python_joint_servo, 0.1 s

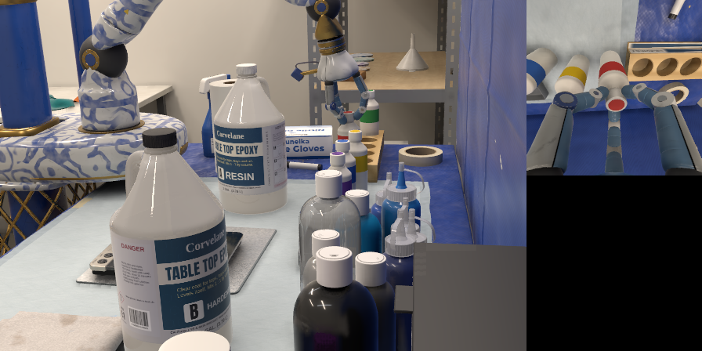R joints 11 38 12 85 -3 47 -59, 633 -6 173, 19 8 -98, 49 85 16, 22, tips 0 -17 146, 18 10 146, -17 10 146. Torso joints 579. Base. Camera 755 -1519 503, -20 94 -29, 98 19 -5
arm.servo_j([0.192, 0.667, 0.212, 1.478, -0.058, 0.824, -1.038])
arm.gripper.move(0.022)
arm.move_thumb(0.000, -0.017, 0.146)
arm.move_index(0.018, 0.010, 0.146)
arm.move_middle(-0.017, 0.010, 0.146)
torso.move(0.579)
base.move(0.000, 0.000, 0.000)

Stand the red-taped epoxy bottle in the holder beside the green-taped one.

arm.servo_j([0.150, 0.632, 0.214, 1.431, -0.060, 0.903, -0.993])
arm.gripper.move(0.007)
arm.move_thumb(0.000, 0.008, 0.131)
arm.move_index(-0.012, -0.007, 0.124)
arm.move_middle(0.013, -0.008, 0.124)
